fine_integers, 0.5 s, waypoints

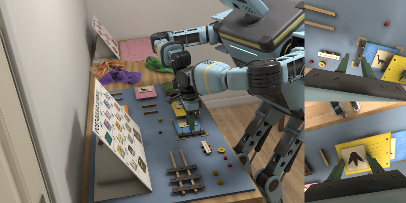R 408 -122 67, 1 0 -100, 30 95 0, 67. L 491 78 73, 0 1 -100, -30 -95 -1, 36. Base. Camera 1072 1084 763, -35 -83 -44, -90 43 -9
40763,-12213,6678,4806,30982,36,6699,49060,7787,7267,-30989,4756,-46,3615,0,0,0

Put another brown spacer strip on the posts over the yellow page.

43170,-6586,6742,4823,31060,83,5799,61034,22590,7755,-30998,4760,-31,3615,-8,12,0
